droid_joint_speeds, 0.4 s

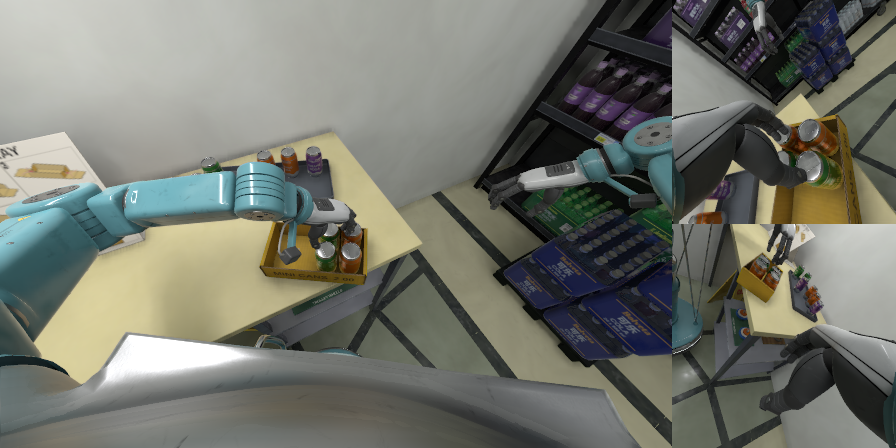R joints 54 53 -37 67 97 -87 -74, 499 -386 993, 0 0 -100, 24 97 0, 67, tips 15 6 125, 21 88 126, 4 88 125. L joints 63 39 -77 128 46 -67 33, 374 43 989, 3 0 -100, -59 81 -1, 60, tips 15 -9 125, 21 -85 125, 4 -84 125. Torso joints 376. Base. Camera 117 7 1420, 56 6 -83, 10 -99 0

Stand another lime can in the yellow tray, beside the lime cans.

[0.00, 0.00, 0.00, 0.00, 0.00, 0.00, 0.00, 0.30, 0.000, 0.000, 0.000, 0.000, 0.000, 0.000, 0.000, 0.000, 0.000, 0.03, 0.00, -0.13, 0.21, 0.20, 0.10, -0.49, 0.37, 0.000, 0.000, 0.000, 0.000, 0.000, 0.000, 0.000, 0.000, 0.000, 0.000, 0.000, 0.000, 0.000]
